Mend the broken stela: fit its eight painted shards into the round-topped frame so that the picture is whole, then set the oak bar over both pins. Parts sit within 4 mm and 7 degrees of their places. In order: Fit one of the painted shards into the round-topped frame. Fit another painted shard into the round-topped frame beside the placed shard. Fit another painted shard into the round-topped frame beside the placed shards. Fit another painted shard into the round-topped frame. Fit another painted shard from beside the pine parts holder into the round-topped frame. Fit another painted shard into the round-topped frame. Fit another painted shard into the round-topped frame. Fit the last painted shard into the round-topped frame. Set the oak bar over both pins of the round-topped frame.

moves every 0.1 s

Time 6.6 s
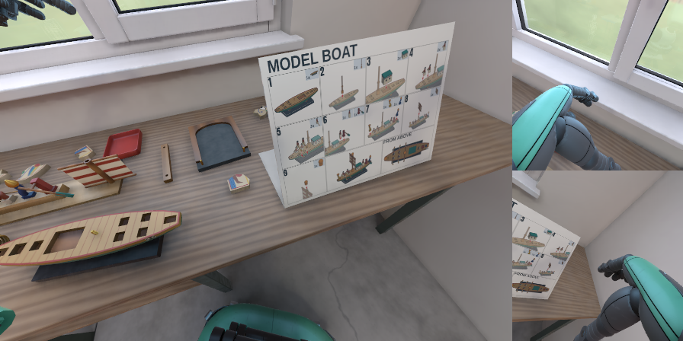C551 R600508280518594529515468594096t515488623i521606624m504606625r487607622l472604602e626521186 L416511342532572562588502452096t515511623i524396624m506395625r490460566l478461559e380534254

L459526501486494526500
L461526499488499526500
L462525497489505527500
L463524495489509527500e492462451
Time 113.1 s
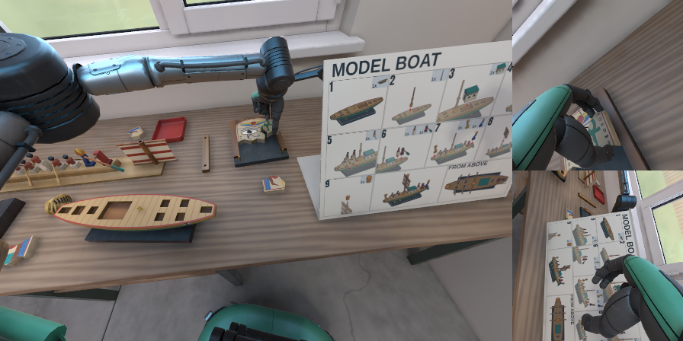C551 R599534280517594529413500550049t515515624i524578625m506579625r490541566l478539559e621512177 L510581357499600500514500401051t515487624i524421625m507421625r490458556l478458551e435523297

L501503500500498502500
L501503500
L500504500500499501500
L499504500
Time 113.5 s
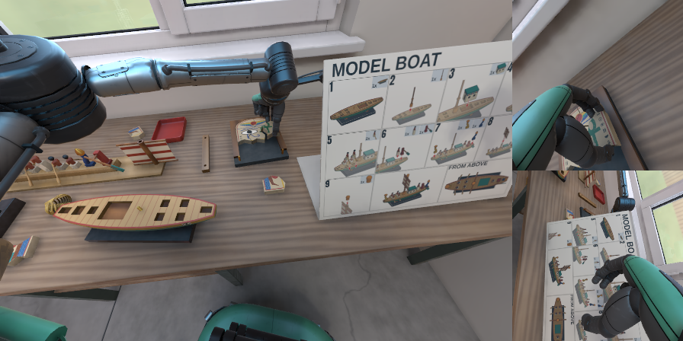C551 R599534280517594529413500550049t515515624i524578625m506579625r490541566l478539559e621512177 L510582357497600500515501401051t515487624i524421625m507421625r490458556l478458551e437523298

L500504500
L499503500
L498501501
L496500502
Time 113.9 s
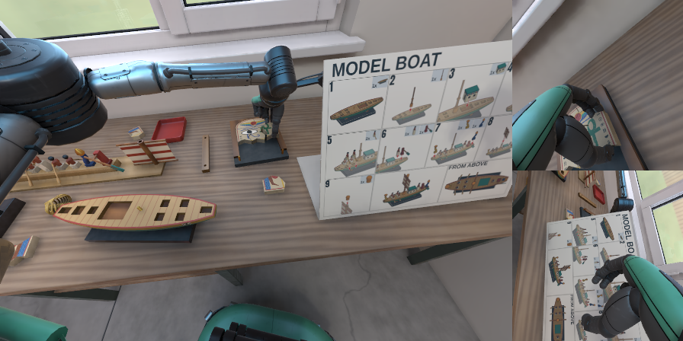C551 R599534280517594529413500550049t515515624i524578625m506579625r490541566l478539559e621512177 L510584357497600500516501401051t515487624i524421625m507421625r490458556l478458551e437524298

L496499502
L496499502
L496499502
L497500501502500500500
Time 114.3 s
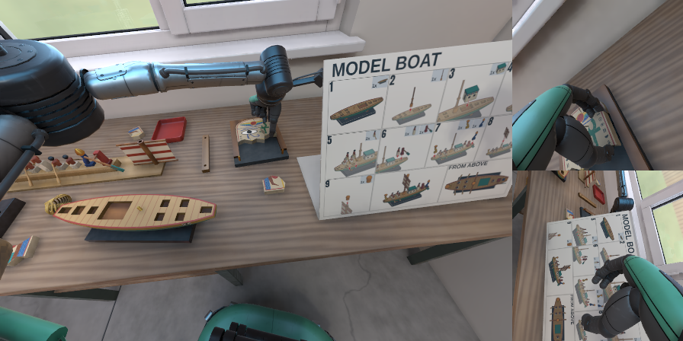C551 R599534280517594529413500550049t515515624i524578625m506579625r490541566l478539559e621512177 L508584358497600500516501401051t515487624i524421625m507421625r490458556l478458551e436524298

L499500498507500501500
L500501497510500501500
L500501496510500501500
L500502497508500501500e500497500
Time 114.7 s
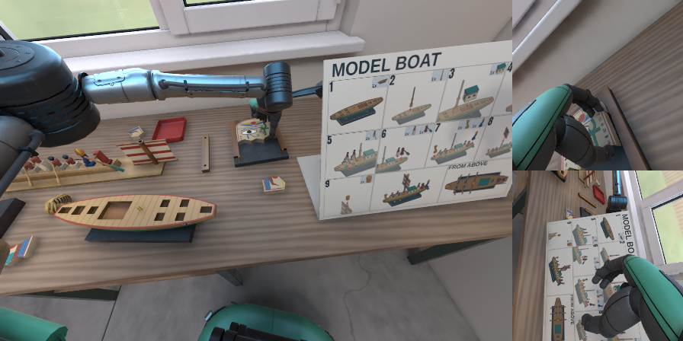C551 R599534280517594529413500550049t515515624i524578625m506579625r490541566l478539559e621512177 L508584357495599514515514402051t515487624i524421625m507421625r490458556l478458551e434524298

L500502499504500501500
L501502500
L500502500t501487499i499504500r500499500
L500503499
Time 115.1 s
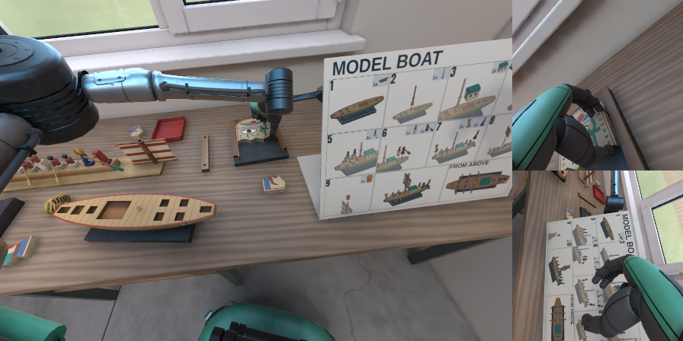C551 R599534280517594529413500550049t515515624i524578625m506579625r490541566l478539559e621512177 L508585357495599516515516403050t515487624i524421625m507421625r490458556l478458551e435523297

L499503499
L500499500
hold
hold
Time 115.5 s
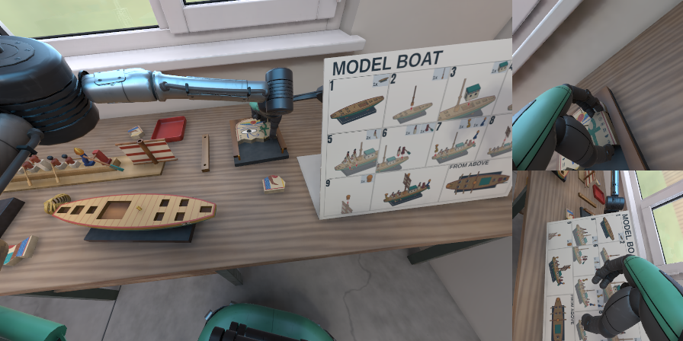C551 R599534280517594529413500550049t515515624i524578625m506579625r490541566l478539559e621512177 L508585357495599516515516402051t515486624i524421626m507421626r490457556l478458551e435523297

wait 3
Lt500493499i499503499m500504499
L500499500t500499500i500501500m500501500
L500498500t500501500i500499500m500499500
L500497499t500501500i500498500m500498500
Lt500502500i500497500m500498500
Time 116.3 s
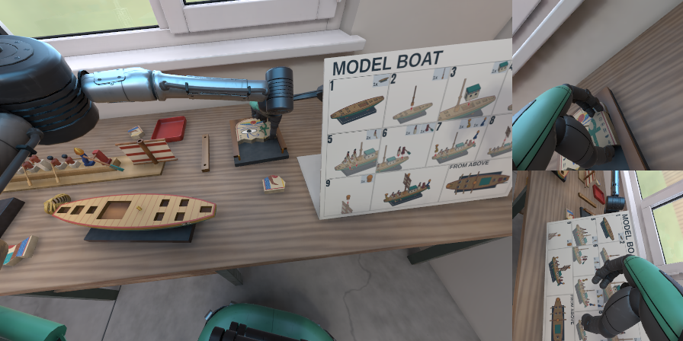C551 R599534280517594529413500550049t515515624i524578625m506579625r490541566l478539559e621512177 L508585357495599516515516403054t515488624i524419625m507420626r490457556l478458551e435523297

Lt500502500i500497500m500497500
Lt500504500i500496500m500495500r500502502l500501501
Lr500502506l501502505
L500499500t500502500m500498500r500500505l500502503
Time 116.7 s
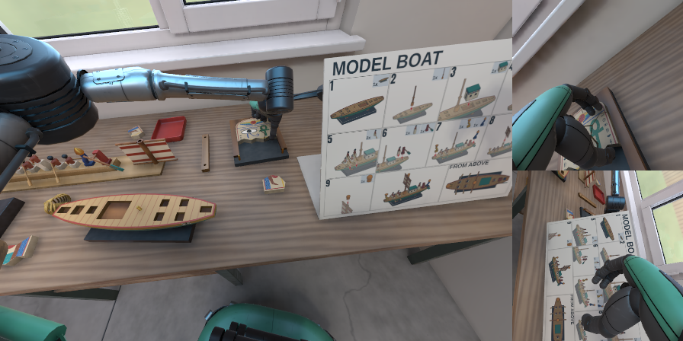C551 R599534280517594529413500550049t515515624i524578625m506579625r490541566l478539559e621512177 L508584357495599516515516403060t515491624i524416625m507416626r490458557l478459551e435523297

L500494500t500505500i500495500m500495500r500501503l501502506
L499488500r500500502
L493483500500500501500
L485481501501500501500r500500502l500500502
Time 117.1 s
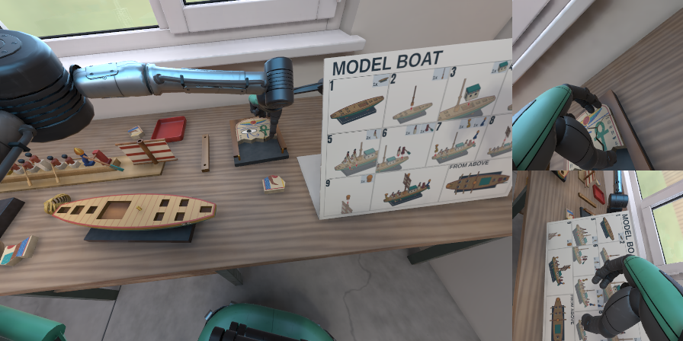C551 R599534280517594529413500550049t515515624i524578625m506579625r490541566l478539559e620512177 L507580357494599516515516403070t515495624i524411625m507411626r490459562l479461558e433521297

L468483501507501497500r500500502
L454487501513503493500e445497481
L453490499514509493500r500500502l500500501
L461491496513517497500
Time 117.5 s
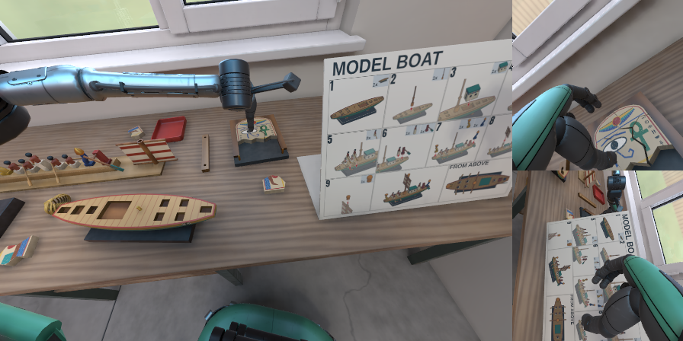C551 R599534280517594529413500550049t515515624i524578625m506579625r490541566l478539559e621512177 L491574358503595531511530405071t515496624i524411625m507410626r490459564l479461559e413520289

L471494493511523502500
L478495493509526506500r500501501
L481495491506528509500
L483496487504528512500e470500468
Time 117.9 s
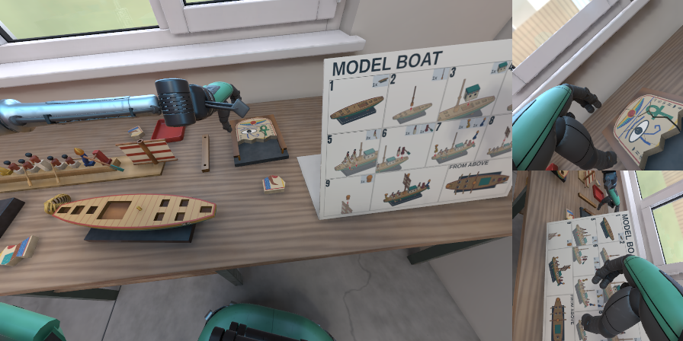C551 R599534280517594529413500550049t515515624i524578625m506579625r490541566l478539559e621512177 L480571355510591541473542413071t515496624i524411625m507410626r490460566l478461560e394524275

L488497483503528512500e477498472
L494498481502528512500e483496478
L500500480502528512500
L504501480502528512500
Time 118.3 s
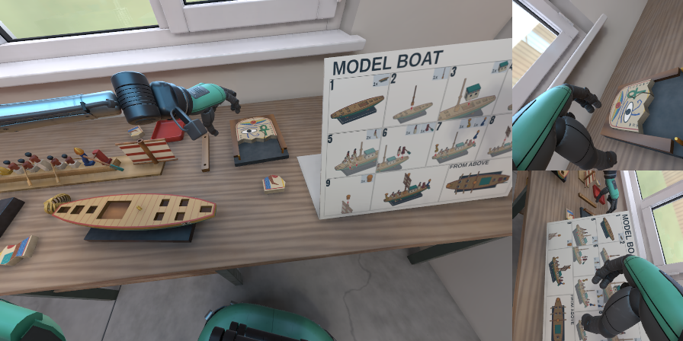C551 R599534280517594529413500550049t515515624i524578625m506579625r490541566l478539559e621512177 L478570347510591540433536435071t515496624i524411625m507410626r490460566l478461560e386523265

L507502480501528512500
L509501480501529512500e500499501
L510502481502529512500
L511503481502529511500
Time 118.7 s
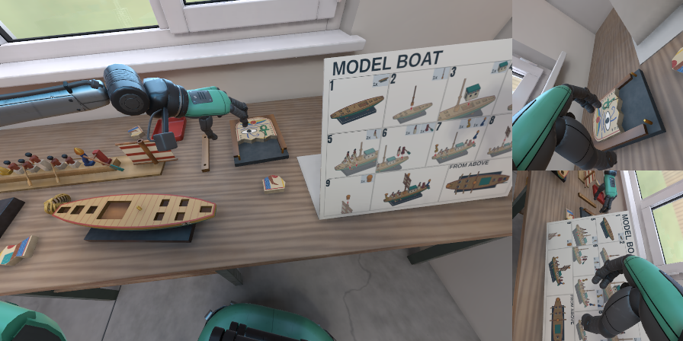C551 R599534280517594530413500550049t515515624i524578625m506579625r490541566l478539559e621512177 L481571338511592538408524470071t515496624i524411625m507410626r490460566l478461560e386522264

L512502481502530510500
L512502481502530510500
L512502481503530510500
L512501482503529510500e512494515
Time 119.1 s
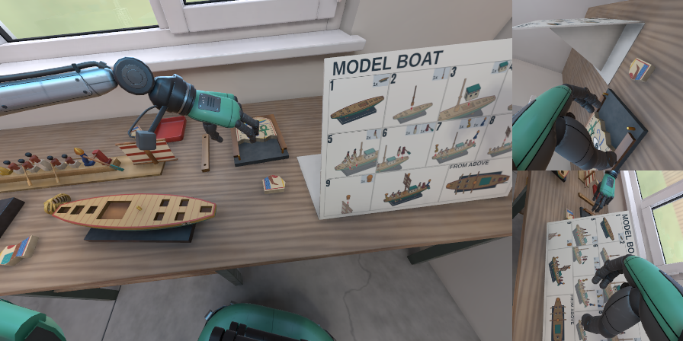C551 R599534280517594529413500550049t515515624i524578625m506579625r490541566l478539559e621512177 L486572330514592537401509513071t515496624i524411625m507410626r490460566l478461560e389522269

L512501483501529511500e518490519
L513500484499529511500
L514501484497528512500
L515501485496528512500
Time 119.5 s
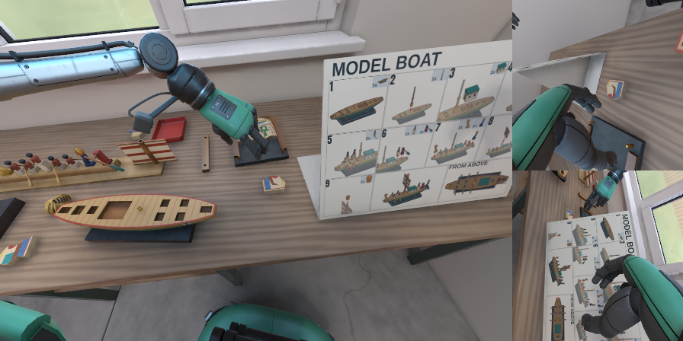C551 R599534280517594529413500550049t515515624i524578625m506579625r490541566l478539559e621512177 L492573323513595530416495553071t515496624i524411625m507410626r490460566l478461560e398518278

L515500487495528511500
L516500488494528511500e539491525
L517500489493527510500e543493524
L517500490493527509500e546495522
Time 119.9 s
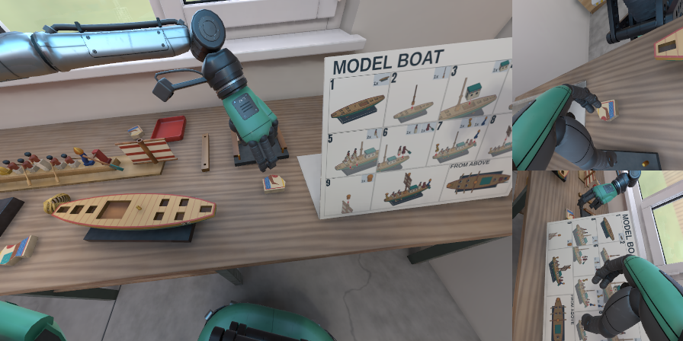C551 R599534280517594529413500550049t515515624i524578625m506579625r490541566l478539559e621512177 L499573317508598517446490584071t515496624i524411625m507410626r490460566l478461560e414515289

L517501490493528508500
L517505490493529507500
L515510492493529506500
L512514494494527505500e541509510
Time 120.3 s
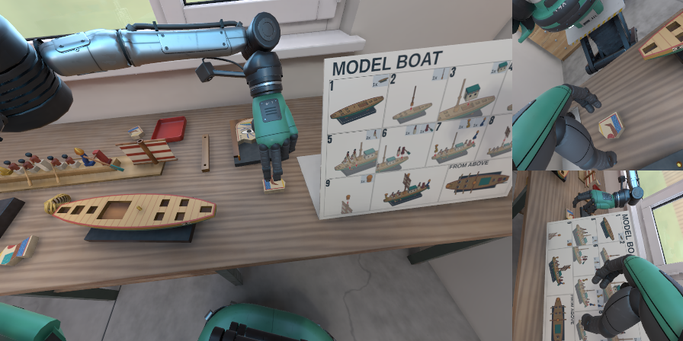C551 R599534280517594529413500550049t515515624i524578625m506579625r490541566l478539559e621512177 L506575313502600504488496599071t515496624i524411625m507410626r490460566l478461560e434517296

L508518496496518503500e529508506
L504519497498509501500
L501512499
hold
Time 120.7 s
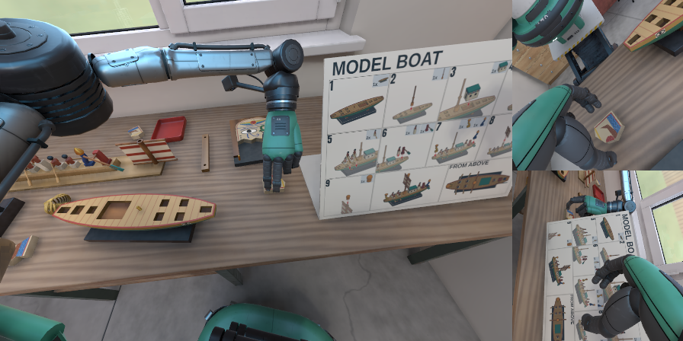C551 R599534280517594529413500550049t515515624i524578625m506579625r490541566l478539559e621512177 L508582311500600499506501600071t515496624i524411625m507410626r490460566l478461560e442521298

L500500500
hold
L500500499
L500504496501499500500
L501509493
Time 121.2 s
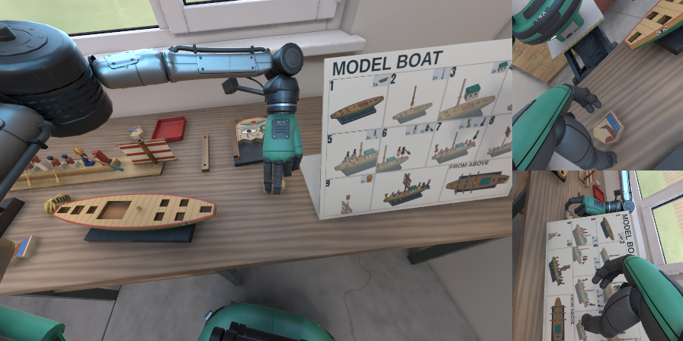C551 R599534280517594529413500550049t515515624i524578625m506579625r490541566l478539559e621512177 L508584310500600501505499600071t515496624i524411625m507410626r490460566l478461560e441521298

L501512495500499500500
L500513498
L500512500
L500509500
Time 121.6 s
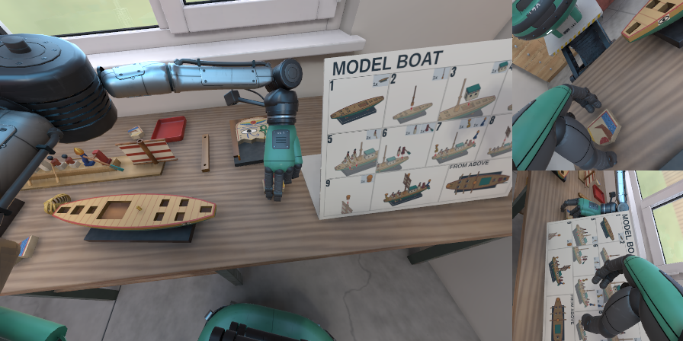C551 R599534280517594529413500550049t515515624i524578625m506579625r490541566l478539559e621512177 L508589309500600500504500600071t515496624i524411625m507410626r490460566l478461560e441524298

hold
hold
hold
Lt500494500i500505500m500506500
Lt500489500i500511500m500511500
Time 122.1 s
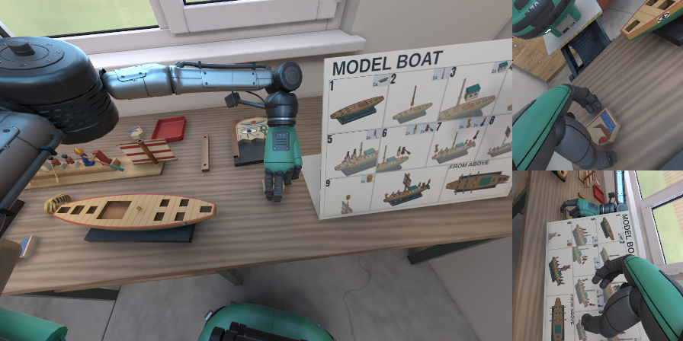C551 R599534280517594529413500550049t515515624i524578625m506579625r490541566l478539559e621512177 L508590309500600500504500600066t515494624i524413625m507413626r490460566l478461560e441524298

Lt500488500i500512500m500512500
Lt500489500i500512500m500512500
Lt500490500i500512500m500513500
Lt500491500i500511500m500511500
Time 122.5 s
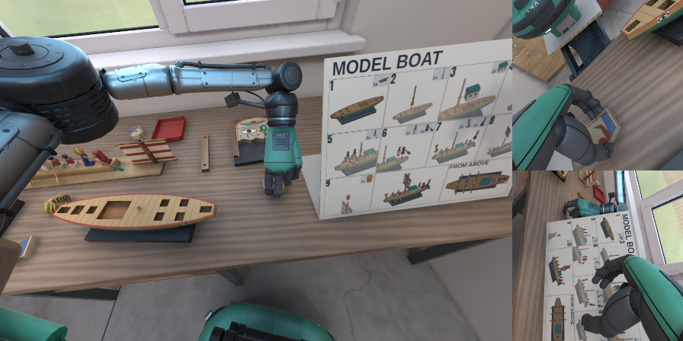C551 R599534280517594529413500550049t515515624i524578625m506579625r490541566l478539559e621512177 L508590309500600500504500600042t515483625i524426626m507428626r490460566l478461560e441524298

Lt500501500i499501500m500501500
Lt501496499i499501499m500501498l500500499
Lt502490498i499503499m499502498r500500498l501500498
Lt502487498i499505499m499504498r500500497l501500497
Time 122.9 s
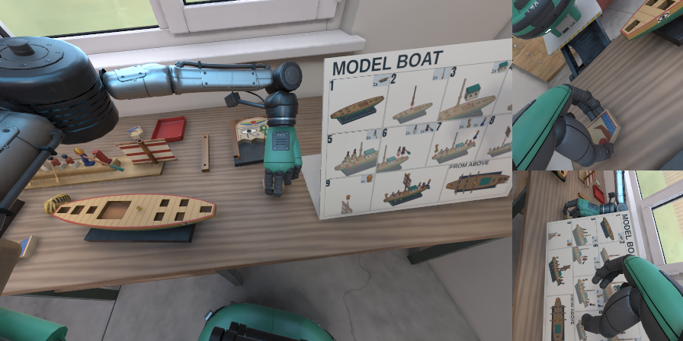C551 R599534280517594529413500550049t515515624i524578625m506579625r490541566l478539559e621512177 L508590309500600500504500600042t515484624i524426626m507428625r490460566l479461559e441524298

Lt501488498i499506499
Lt500488498i499508498m500506498r500500497l501500497
Li500508499m500506499r500500497
Ll501500498
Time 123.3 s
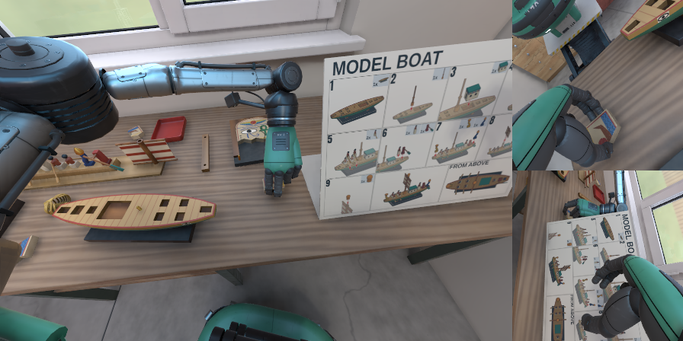C551 R599534280517594529413500550049t515515624i524578625m506579625r490541566l478539559e621512177 L508590309500600500504500600041t515483624i524426625m506428625r491460561l480461555e441524298

Lr500500497l500500498
hold
Lr499500497l500500498
L500497500
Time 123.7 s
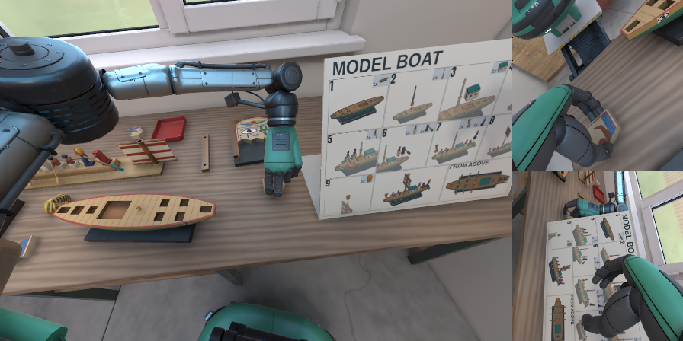C551 R599534280517594529413500550049t515515624i524578625m506579625r490541566l478539559e621512177 L508590309500600500504500600041t514483624i524426626m506428626r490461559l479461553e441524298

L500491500e500493499
L499485502500497500500r500499499l500499499e499490499
L499479506500493500500
L499480509501487500500
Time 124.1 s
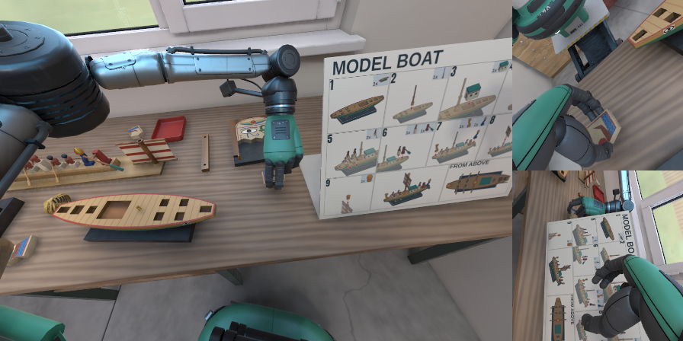C551 R599534280517594529413500550049t515515624i524578625m506579625r490541566l478539559e621512177 L508583311500600500497500600041t514483624i524426626m506428626r490460557l479460552e440521298

L499486512502479499500r500499499l500499499
L499493512502473498500e481496497
L499496512501471498500e478495495
L499496513502472497500r500498499l500499499e477496494
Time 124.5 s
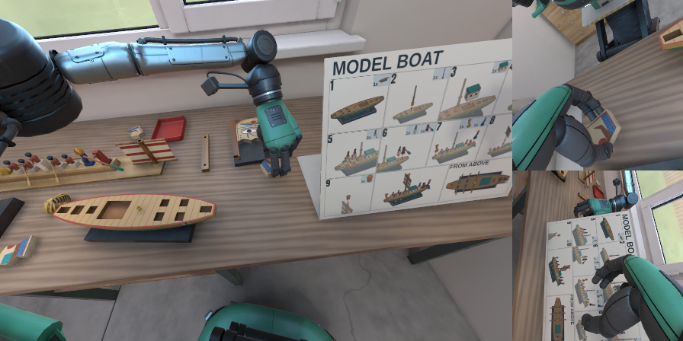C551 R599534280517594529413500550049t515515624i524578625m506579625r490541566l478539559e621512177 L508580316501600503458498591041t514483624i524426626m506428626r490459557l478459551e433519296

L499497513502472497500e476497493
L499496513502472497500e477498493
L498497513501472497500e477498492
L499496513501472497500e480496492
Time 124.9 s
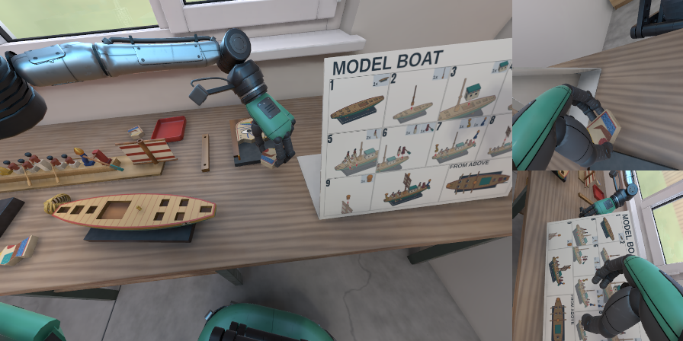C551 R599534280517594529413500550049t515515624i524578625m506579625r490541566l478539559e621512177 L507579323503600506425498566041t514483624i524426626m506428626r490458556l478458550e423518293

L499496513501472497500e481494491
L500496513500472497500e483494491
L501495513498472498500e488491492
L502492512498472499500
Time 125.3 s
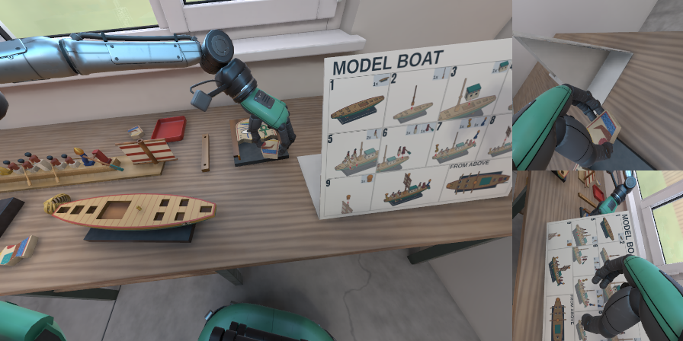C551 R599534280517594529413500550049t515515624i524578625m506579625r490541566l478539559e621512177 L508577328503600506404501529041t514483624i524426626m506428626r490458556l478458550e416515290

L502491509497472500500
L503491516496477501500
L503495529495485503500
L503504531495492503500e523501511
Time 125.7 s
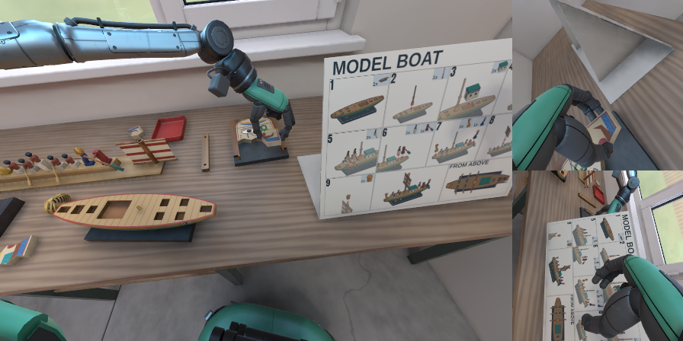C551 R599534280517594530413500550049t515515624i524578625m506579625r490541566l478539559e621512177 L509574338499600500400499500041t514483624i524426626m506428626r490458556l478458550e418511290

L502516519497497502500
L500517508499499501500
L499508502
L500501499
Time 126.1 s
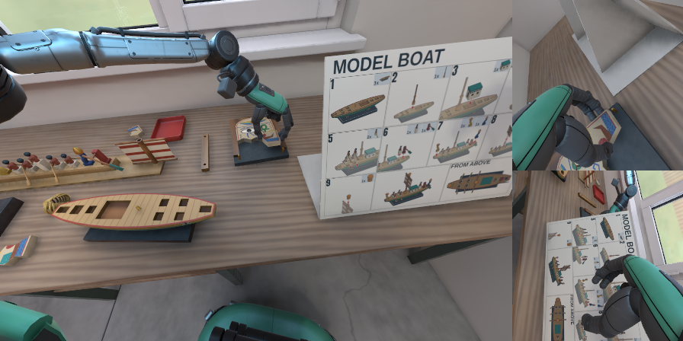C551 R599533280517594529413500550049t515515624i524578625m506579625r490541566l478539559e621512177 L509579341498600498400498498041t514483624i524426626m506428626r490458556l478458550e423513292

hold
hold
L499500500
L499501500500500499500
L499502499
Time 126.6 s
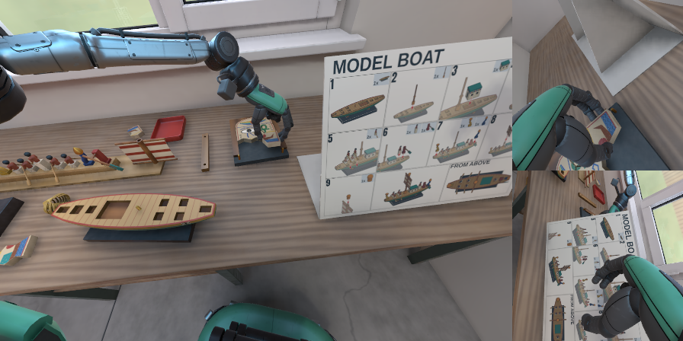C551 R599533280517594529413500550049t515515624i524578625m506579625r490541566l478539559e621512177 L509580341498600498400498498041t514483624i524426626m506428626r490458556l478458550e422514292

L498502499500500498500
L498502500
L499503500
L500504500
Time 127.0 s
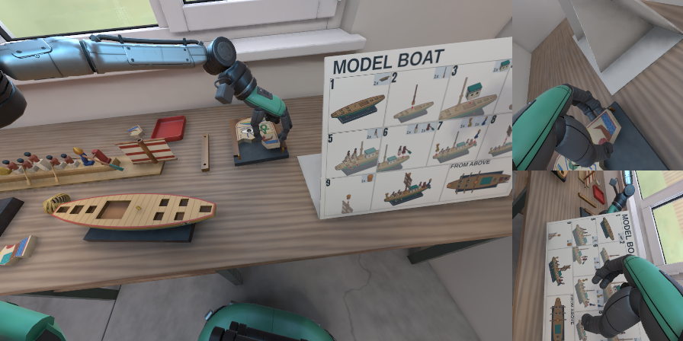C551 R599533280517594529413500550049t515515624i524578625m506579625r490541566l478539559e621512177 L508581340500600498400500498041t514483624i524426626m506428626r490458556l478458550e421515292

L501504499
L501503500
L500501502
L500500504
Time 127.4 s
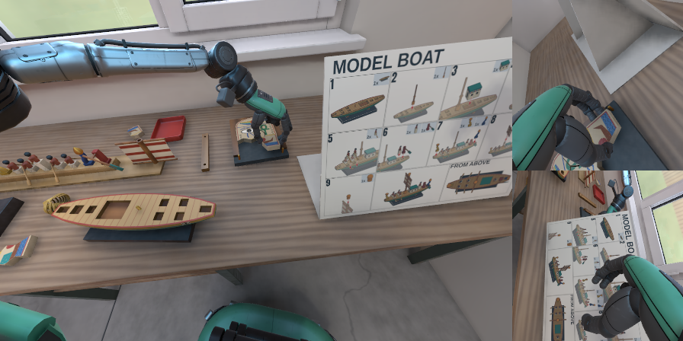C551 R599533280517594529413500550049t515515624i524578625m506579625r490541566l478539559e621512177 L508583341500600498400500498041t514483624i524426626m506428626r490458556l478458550e421516292

L501499505
L501499505
L500499504
L499500503500500499500
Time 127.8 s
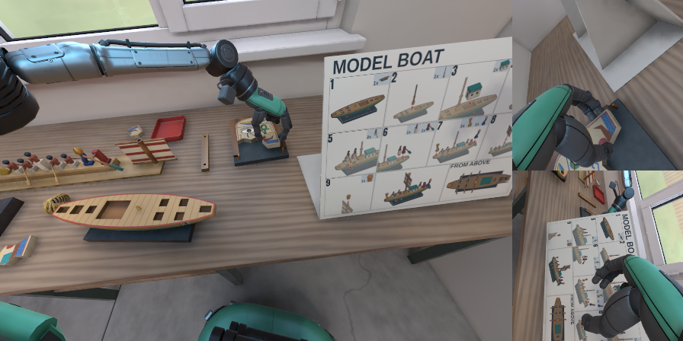C551 R599533280517594529413500550049t515515624i524578625m506579625r490541566l478539559e621512177 L508583343500600498400500498041t514483624i524426626m506428626r490458556l478458550e423517293

L499502501500500496500
L498503500501500495500
L498503499501500494500
L498503499500500495500
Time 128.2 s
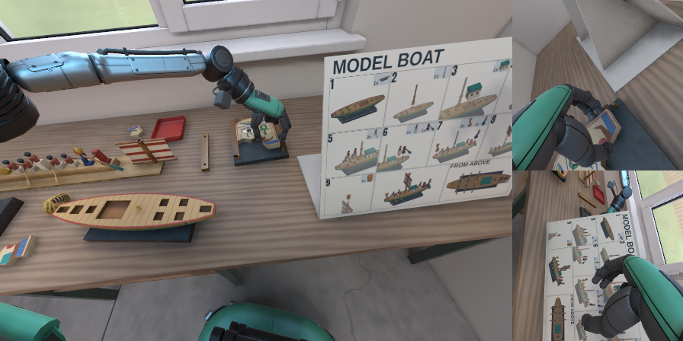C551 R599533280517594529413500550049t515515624i524578625m506579625r490541566l478539559e621512177 L508584343507600499400507498041t514483624i524426626m506428626r490458556l478458550e420519292

L499503499
L500503500
L500503500
L500502500
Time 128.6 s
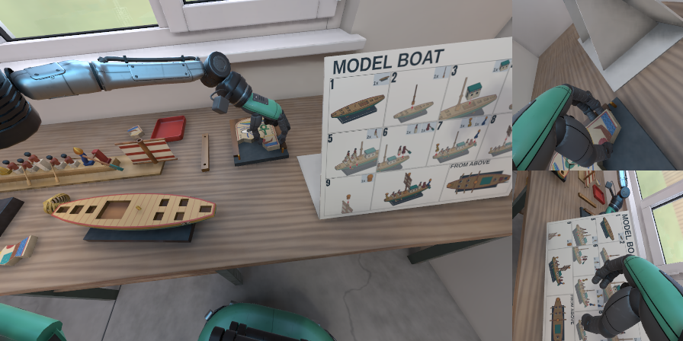C551 R599533280517594529413500550049t515515624i524578625m506579625r490541566l478539559e621512177 L508585343509600499400509498041t514483624i524426626m506428626r490458556l478458550e419521292

L500502500
L500502500
L500499500
hold
hold
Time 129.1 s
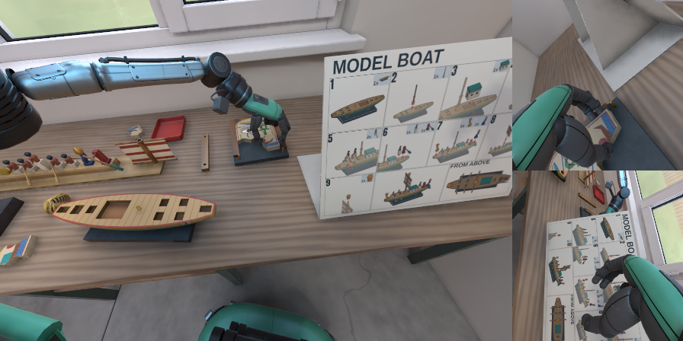C551 R599533280517594529413500550049t515515624i524578625m506579625r490541566l478539559e621512177 L508585343509600499400509498041t514483624i524426626m506428626r490458556l478458550e419521292

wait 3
Lt501491499i499505499m500504499
Lt500498500i500502500m500501500
L500498499t500501500i500499500m500499500
L500497499t500501500i500499500m500498500
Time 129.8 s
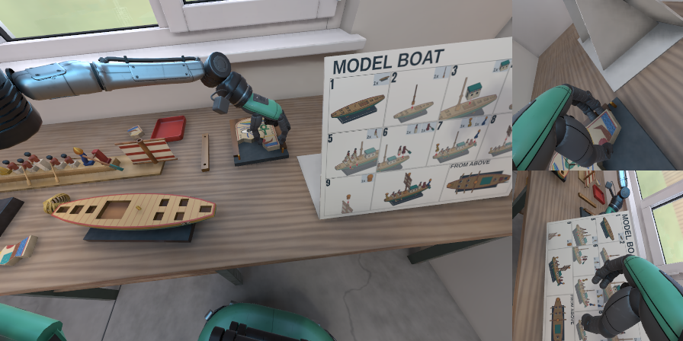C551 R599533280517594529413500550049t515515624i524578625m506579625r490541566l478539559e621512177 L508585343509600499400509498043t514484624i524425626m506428626r490458556l478458550e419521292

Lt500502500i500498500m500498500
Lt500502500i500497500m500497500
Lt500504500i500494500m500493500r500501502l500501501
Lt500502500r500501504l500501503
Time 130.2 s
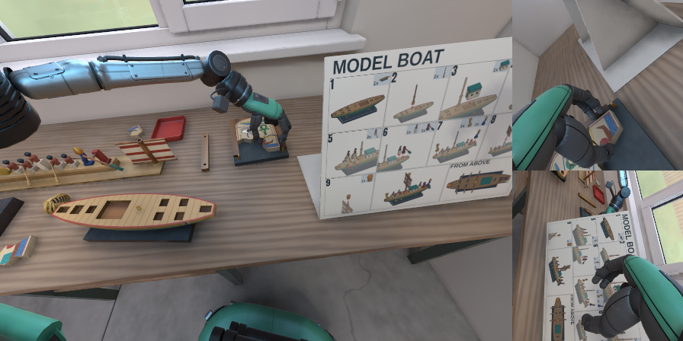C551 R599533280517594529413500550049t515515624i524578625m506579625r490541566l478539559e621512177 L508585343509600499400509498049t514487624i524422626m506424626r490458556l478459551e419521292

Lt501500500i500497500l501502506
L499499500t501500500m500497499r500501506l500500504
L499494500t501506500i500494499m500493499l500501502
L500488500t500512500i500488500m500488500r499500504l500500502
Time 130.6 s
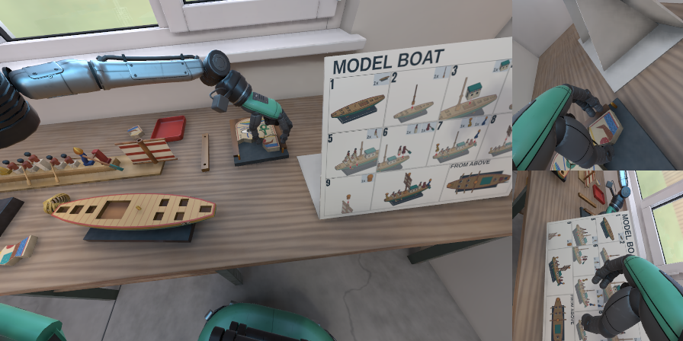C551 R599533280517594529413500550049t515515624i524578625m506579625r490541566l478539559e621512177 L508584343509600499400509498055t515488624i524418626m506418625r491459562l478460556e419521292

L500480499t500513500i500487500m500487500r499500502
L497473498501500500500r500500502
L484469490507500499500l500500502e475483483
L469471480514499498500r500500502e456482470
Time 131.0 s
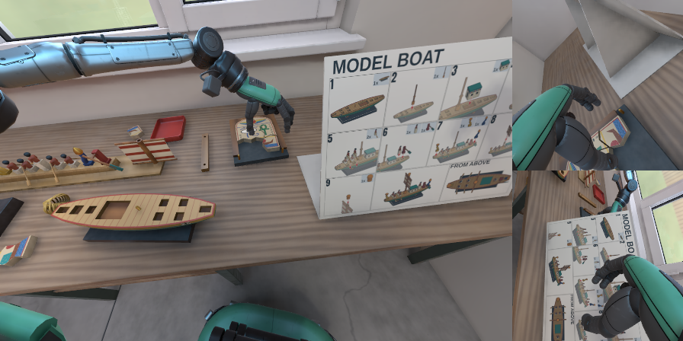C551 R599533280517594529413500550049t515515624i524578625m506579625r490541566l478539559e620512177 L507575342509600501400509498080t515500624i524406626m506405625r490459565l478460557e414516289

L458479473520499498500
L453489470521499498500l501500501
L452497470517499499500
L453498472511500500500
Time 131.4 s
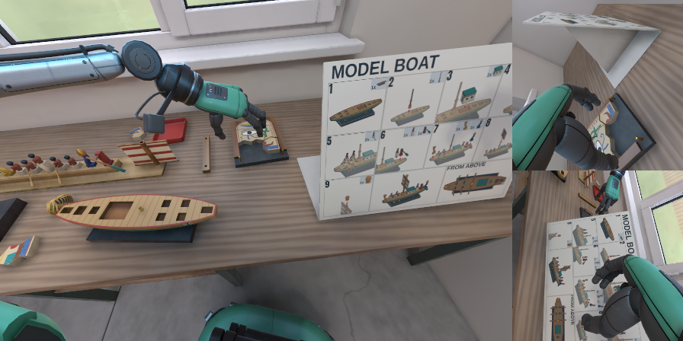C551 R599535280517594529413500550049t515515624i524578625m506579625r490541566l478539559e621513178 L487568331512594532401513500081t515501624i524405626m506405625r490459566l479460559e390518269

L453498473505500503500l500501501
L452498475501499505500
L451498476498499506500e481531458
L451499477497499506500
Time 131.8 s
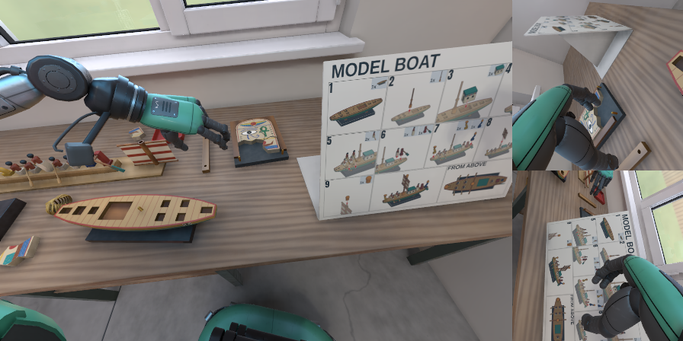C551 R599534280517594530413500550049t515515624i524578625m506579625r490541566l478539559e621513177 L466567320507593536400508499081t515501624i524405626m506405625r490459566l478461560e378530248

L450500478497496505500
L450497478498492504500
L449498478499490503500e500534455
L449499478499490503500
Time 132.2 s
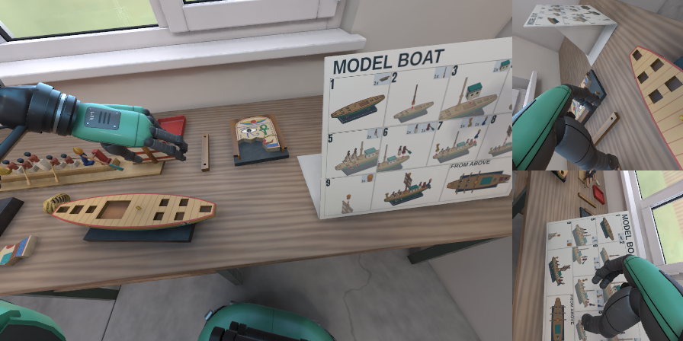C551 R599533280517594530413500550049t515515624i524578625m506579625r490541566l478539559e621512177 L447565311500594535400504491081t515501624i524405626m506405625r490459566l478461560e375544228

L449499479498490504500
L449499479497489504500
L450499478497489504500e511521468
L450498477498490504500
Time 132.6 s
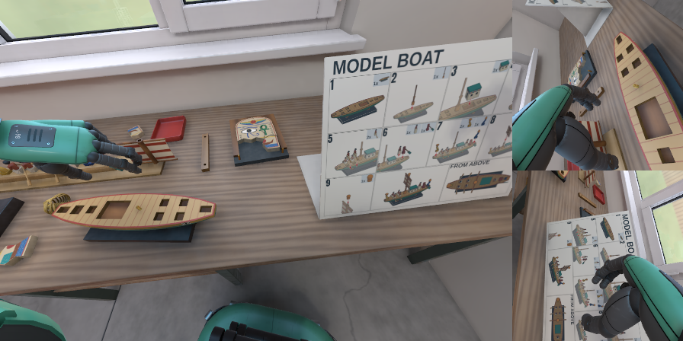C551 R599534280517594529413500550049t515515624i524578625m506579625r490541566l478539559e621512177 L423565300490594533404499473081t515501624i524405626m506405625r490459566l478461560e379555211

L450498477498490504500
L450498476497489504500e512511476
L450498475497489503500
L450498475497490503500
